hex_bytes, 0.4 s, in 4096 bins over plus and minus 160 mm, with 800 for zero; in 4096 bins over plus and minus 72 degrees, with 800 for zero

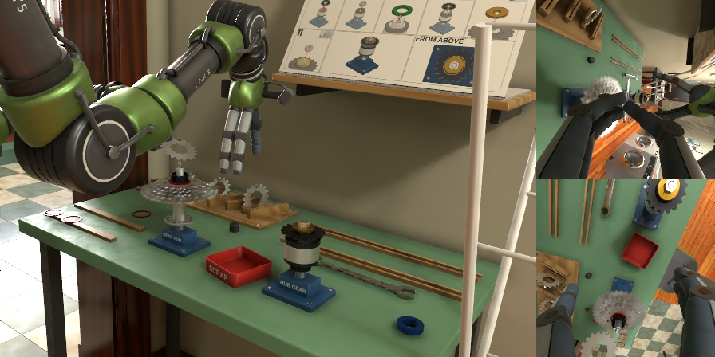R -30 235 936, 0 100 0, -27 0 -96, 126, tips 0 -75 146, 12 74 147, -12 74 147. L -198 237 1062, 83 49 -25, 40 -85 -34, 0, tips 0 6 145, 12 -8 146, -12 -7 147. Base. Camera 435, 1 28 96, 100 -5 0

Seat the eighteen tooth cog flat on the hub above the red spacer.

8008008008008008000008008008008008008008008008006BE74297278D752777FFF800800800800800800800800800800800800
